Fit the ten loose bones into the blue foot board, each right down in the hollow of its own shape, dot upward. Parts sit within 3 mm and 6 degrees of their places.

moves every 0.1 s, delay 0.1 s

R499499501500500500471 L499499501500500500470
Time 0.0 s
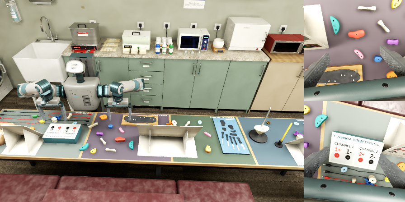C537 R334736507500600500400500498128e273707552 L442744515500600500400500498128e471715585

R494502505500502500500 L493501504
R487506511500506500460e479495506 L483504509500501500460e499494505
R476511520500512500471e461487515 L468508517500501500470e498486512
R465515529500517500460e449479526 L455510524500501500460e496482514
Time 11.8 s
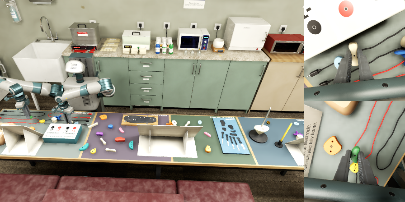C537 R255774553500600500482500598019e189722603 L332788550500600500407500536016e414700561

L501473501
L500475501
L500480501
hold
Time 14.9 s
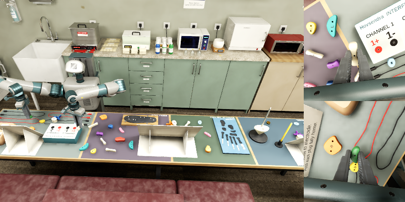C537 R255772553500600500482500598019e189721603 L368761515500600500407500536016e437705564

R501475501e501475498 L501475501e498477498
R501470501e501473498 L500470501e498474499
R501466501e502471498 L500466501e497473499
R501468501e502472499 L501469501e498473499
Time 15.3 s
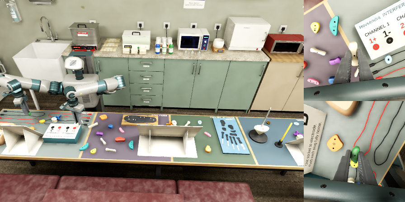C537 R256762553500600500482500598019e189711603 L368751515500600500407500536016e436695564

R501471501e501473499 L501471501e498474499
R501473501e501474498 L502474501e499475499
R501474501e501475498 L501474501e499476498
R501473501e501474498 L501474501e499476498
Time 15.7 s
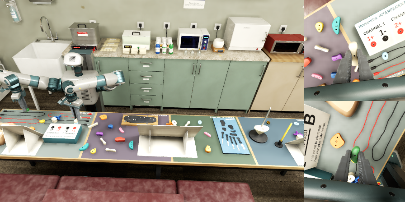C537 R256754553500600500482500598019e189704603 L368742515500600500407500536016e436688564

R501473501e501474499 L501473501e499475498
R501473501e501474499 L501473501e499475499
R501475501e501475499 L501475501e499476499
R501476501e500476498 L501476501e499477498
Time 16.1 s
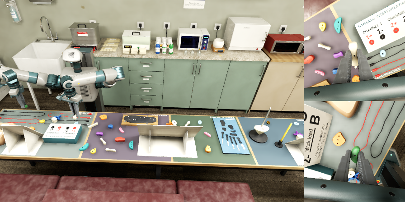C537 R256744553500600500482500598019e189693603 L368732515500600500407500536016e436677565

R501474501e500475498 L501475501e499476498
R501473501e500474498 L501473501e499475498
R501472501e501473499 L501473502e499475498
R501473501e501474499 L501473502e499475499
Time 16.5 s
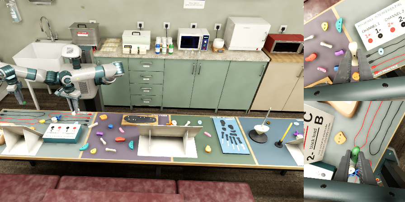C537 R256735553500600500482500598019e189684603 L368724515500600500407500536016e436668564

R501474501e501475498 L501474501e499476498
R501474501e501475498 L501474501e499476498
R501473501e501474498 L501474501e499476498
R501473501e501474499 L501474501e499475499
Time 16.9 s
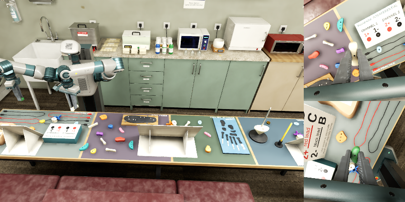C537 R256727552500600500482500598019e189677603 L368716515500600500407500536016e436661564

R501473501e501474499 L501474501e499475499
R501476502e500475498 L501475501e499476498
R501480501e499476498 L501480502e500477497
R501486501e499483498 L501486502e500484497
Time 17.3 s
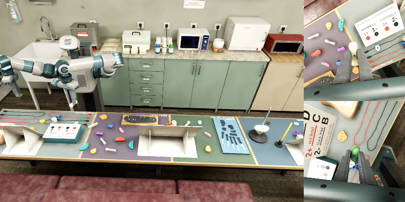C537 R256719553500600500482500598019e189668603 L367707515500600500407500536016e436652564

R501492501 L502492501e500492498
hold
L501498501
hold
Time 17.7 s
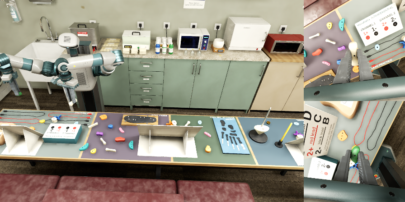C537 R256716552500600500482500598019e189664603 L368705515500600500407500536016e437648564

hold
hold
hold
B500502500
B500506501
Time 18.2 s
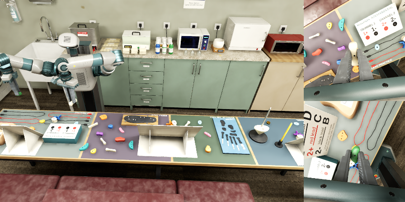C537 R256716553500600500482500598019e189664603 L368705515500600500407500536016e437648564

B500512502
B500518503
B500523503
R502498501 B500527504
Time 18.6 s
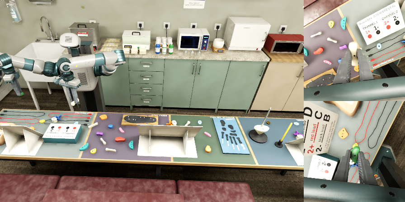C537 R260716552500600500482500598019e194664602 L372705515500600500407500536016e442648565

B500532505
B500537506
B500541506
B500546507
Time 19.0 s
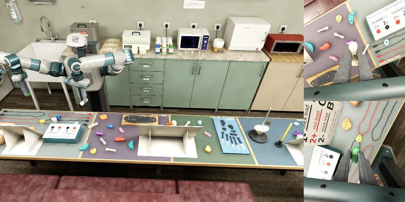C537 R275716551500600500480500598019e208664601 L388705516500600500406500535016e456648567

B500550508
L502499501 B500554509
B500557509
B500561509
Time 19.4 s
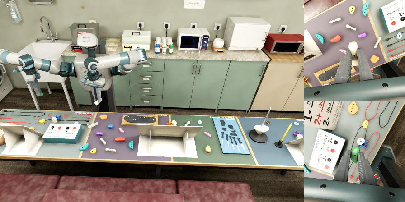C537 R302716550500600500478500598019e236664597 L416705518500600500405500532016e486648571

B500564510
B500567511
B499569511
B499572511
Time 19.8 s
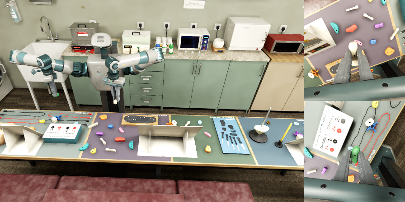C537 R328716550500600500475500597019e258664596 L443705520500600500404500530016e508648575

B500574511
B500575511
B500575512
B500576512
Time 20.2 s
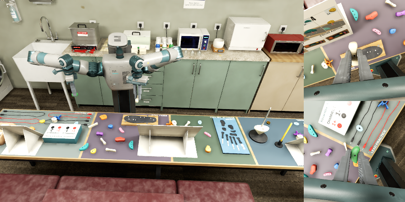C537 R363716551500600500472500596019e291664594 L478705525500600500404500527016e542648581

B500577512
B499577512
B499577512
B499576512
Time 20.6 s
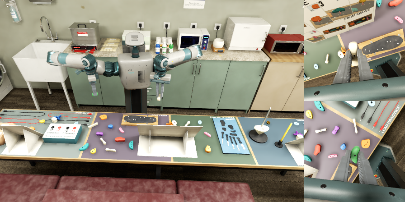C537 R404716553500600500468500595019e335664594 L520705532500600500403500523016e586648592

B500575512
B500573512
B500572511
B499570511
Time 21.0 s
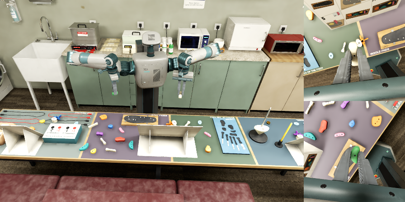C537 R439716556500600500465500594019e368664594 L556705539500600500402500519016e619648601

B500567510
B500564510
B500562510
B500558509
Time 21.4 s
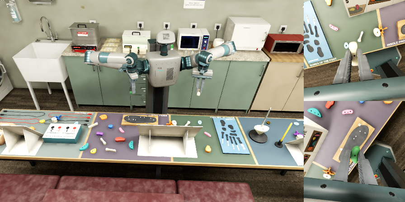C537 R470716560500600500462500593019e398664596 L588705547500600499401500516016e648648611

B500554508
B500551508
B500547507
B500542507
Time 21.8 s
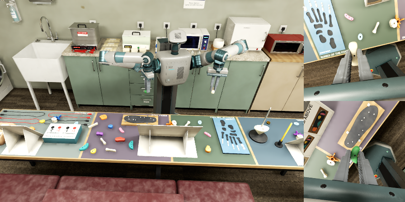C537 R495716564500600500460500592019e421664598 L613705554500600500401500514016e671648618

B500537506
B500533505
B500528504
B500523504
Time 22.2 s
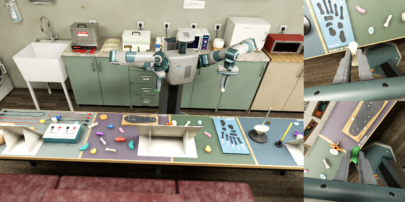C537 R512716567500600500459500591019e436664600 L630705559500600500401500512016e686648624

B500518503
B500513502
B500508501
B501503501
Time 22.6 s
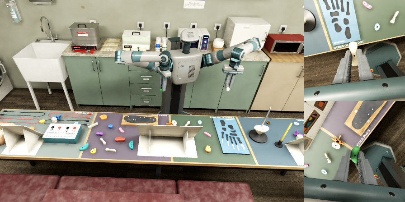C537 R520716569500600500458500591019e443664600 L638705561500600500401500511016e692648626

B509500502
B522499506
B535500509
B544500511
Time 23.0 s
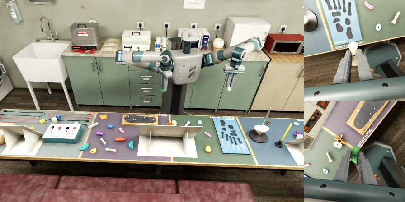C537 R522716564501600499457501590019e446664591 L640704557500600499401501510016e695648620

B548500512
B546500512
B538501510
B526501507
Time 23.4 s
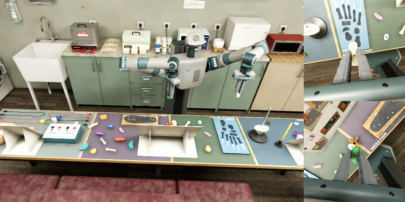C537 R533716541500600500454500589019e455664568 L652706539500600500400500507016e703648607

B513500504
hold
hold
hold
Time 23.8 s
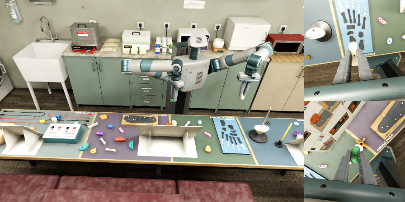C537 R536716537500600500453500588019e457664565 L654705536500600500400500506016e705648605

hold
hold
hold
hold
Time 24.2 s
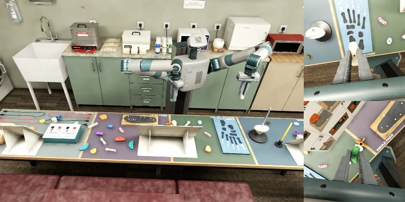C537 R536716537500600500453500588019e457664565 L654705536500600500400500506016e705648604

hold
hold
hold
L502509497
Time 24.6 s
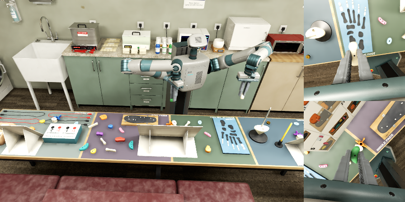C537 R536716537500600500453500588019e457664565 L654705536500600499400500506016e705648604

L503520493500499500500
L505536488500498500500
L507546484500497500500e505522484
L508553481500497500500e504525482
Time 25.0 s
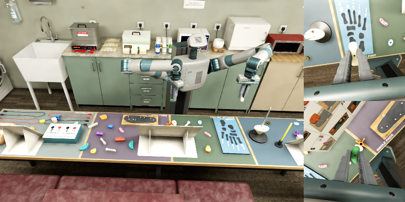C537 R536716537500600500453500588019e457664565 L655713533500600500400500505016e706653601

L509556479499496500500e503527481
L508557479499496500500e503529480
L508557479499496500500e502530480
L508557479499497500500e500531479
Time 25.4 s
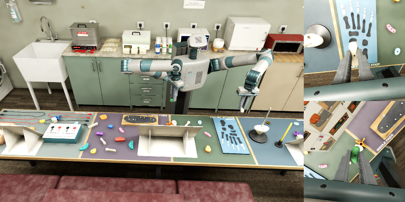C537 R536716537500600500453500588019e457664565 L658732525500600500400500500016e707662594

L508557479499497500500e499532480
L508557479499497500500e498533480
L508557479499497500500e497534480
L508557479499496500500e495534480
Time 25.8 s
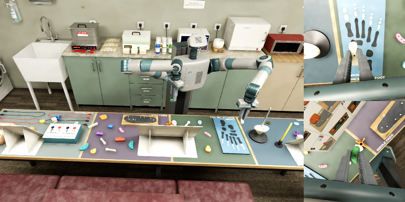C537 R536716537500600500453500588019e457664565 L660750519500600500400500497016e707670589

L508556479
L507550481499497500500
L506543484499497500500
L505531489
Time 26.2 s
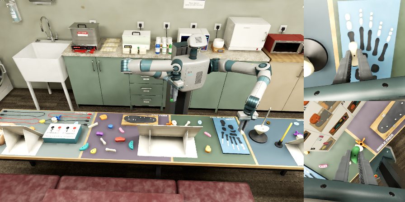C537 R536716537500600500453500588019e457664565 L663770511500600500400500493016e705682582

L504520493
L502509497
hold
L500500501
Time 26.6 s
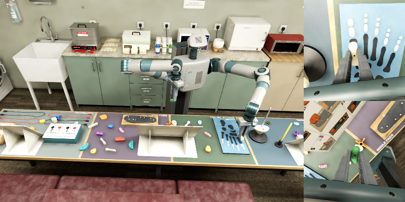C537 R536716537500600500453500588019e457664565 L664779507500600499400500491016e704688580

hold
hold
L500506502
L500513502e497507496
L500518503e498510496
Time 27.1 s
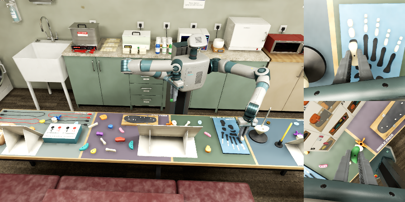C537 R536716537500600500453500588019e457664565 L664780507500600499400500491016e704689580

L500518502e498511496
L501515502e498512495
L501511501e499510497
L501507501e498506497
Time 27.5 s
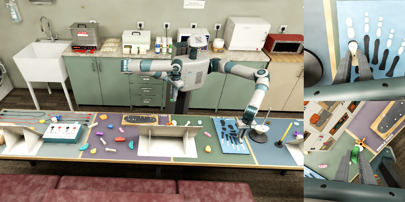C537 R536716537500600500453500588019e457664565 L664786508500600500400500491016e704692579

L501505501
hold
hold
L500500501500500500515
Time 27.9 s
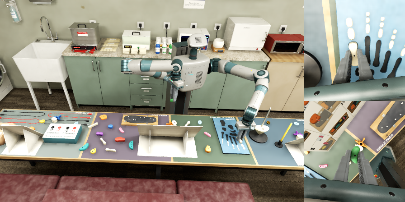C537 R536716537500600500453500588019e457664565 L664788508500600499400500491016e704693578

L500500501500500500506
hold
hold
R502499502
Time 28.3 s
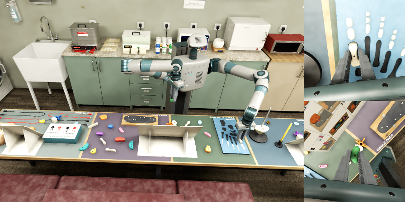C537 R536716537500600500453500588019e457664565 L664789508500600500400500491022e704693578

R511504501500501500500 L501494502
R523510500500502500500 L501490502
R539519499500504500500 L501482501
R552524498500505500500e541480473 L501477503500500500535
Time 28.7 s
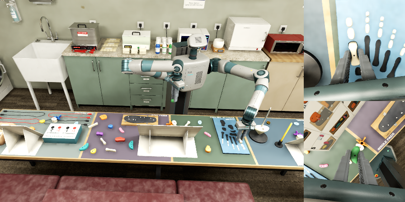C537 R539718537500600500454500589019e459663563 L664787508500600500400500491022e704692579

R560528498500505500500e550478470 L501474515
R563530498499505499500e556481469 L502473530500500500540
R564531498499506499500e559486468 L507475547500500500537
R564531498499506498500e562490468 L514477556500500501540
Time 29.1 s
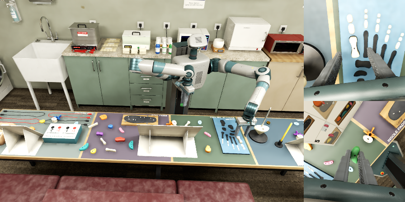C537 R558727536499600500459499591019e475655553 L664779512500600499400500491065e707687582

R564530497500506499500e565493469 L524479560501500501536
R565531497500506499500e567497471 L533481558
R565531497500506499500e568501474 L541481552501500500500e538488549
R565531497499506499500e568505476 L547481547e537491551
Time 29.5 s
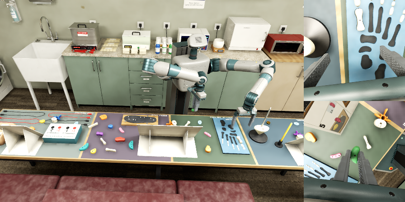C537 R582739535499600500467499594019e504652541 L672771533500600499400500491128e723678601

R564531497499506498500e568508479 L552480541e535495552
R564531496499506498500e569512482 L555480536e532500552
R564531496499506499500e568515485 L558480531e529503550
R563531496499506499500e569518488 L559480529e525505548
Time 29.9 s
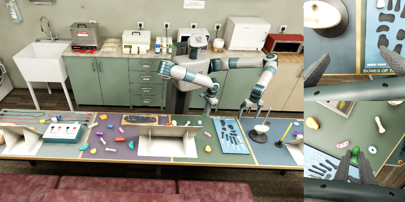C537 R605751534499600500473500596019e528655535 L690764547500600499400500491128e735677621

R563531496499506499500e567521491 L560479527e522505546
R563531496500506499500e566524494 L559480526e519506543
R563531496500507499500 L552481524e515506538
R563531496499507499500 L543483521e511505531
